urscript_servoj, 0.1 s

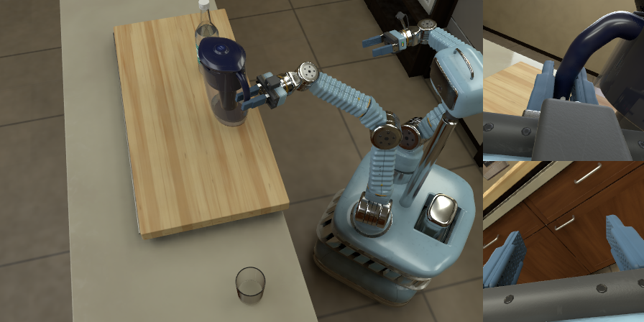R joints 15 -32 -16 119 58 73 108, 341 -289 935, 69 71 -14, 61 -68 -40, 94. L joints 100 -37 76 67 -59 50 73, 503 378 1181, 44 89 11, 89 -45 12, 24. Torso joints 240. Camera 8 1167 2244, 30 -47 -83, -85 -53 -1
servoj([0.2611, -0.5549, -0.2850, 2.0807, 1.0069, 1.2709, 1.8765]) # right
rq_move(0) # right
servoj([1.7453, -0.6536, 1.3293, 1.1773, -1.0373, 0.8642, 1.2775]) # left
rq_move(191) # left
set_torso([0.240])

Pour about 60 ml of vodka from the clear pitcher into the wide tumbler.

servoj([0.2611, -0.5562, -0.2839, 2.0826, 1.0075, 1.2696, 1.8763]) # right
servoj([1.7498, -0.6575, 1.3249, 1.1741, -1.0334, 0.8615, 1.3091]) # left
rq_move(255) # left
